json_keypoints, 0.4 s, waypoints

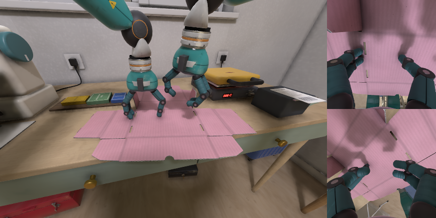R 494 -55 837, 13 8 -99, -59 -79 -14, 46, tips 0 -32 129, 12 31 131, -12 31 131. L 508 63 778, 2 0 -100, 4 -100 0, 80, tips 0 48 145, 12 -49 146, -12 -50 146. Base. Head 0 31. Camera 191 0 989, 85 0 -52, 0 -100 0
{"right": {"points": [478.3, -64.7, 955.6, 513.6, -28.7, 841.8, 474.7, -81.3, 832.3], "thumb": [0.0, -32.3, 129.1], "index": [11.5, 31.0, 131.0], "middle": [-11.5, 30.8, 130.8]}, "left": {"points": [505.8, 62.7, 898.4, 509.5, 13.1, 778.3, 505.9, 113.0, 778.5], "thumb": [0.0, 47.5, 145.2], "index": [11.5, -49.2, 145.9], "middle": [-11.5, -49.8, 145.5]}, "base": [0.0, 0.0, 0.000], "head": [0.002, 0.548]}

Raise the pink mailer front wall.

{"right": {"points": [401.9, -74.8, 951.0, 456.4, -54.9, 840.9, 398.2, -81.9, 826.8], "thumb": [0.0, -32.2, 129.1], "index": [11.5, 30.8, 130.7], "middle": [-11.5, 30.6, 130.8]}, "left": {"points": [505.8, 66.1, 884.6, 509.0, 15.5, 765.2, 505.9, 114.1, 764.1], "thumb": [0.0, 47.9, 145.9], "index": [11.5, -47.2, 146.1], "middle": [-11.5, -47.2, 146.7]}, "base": [0.0, 0.1, 0.000]}
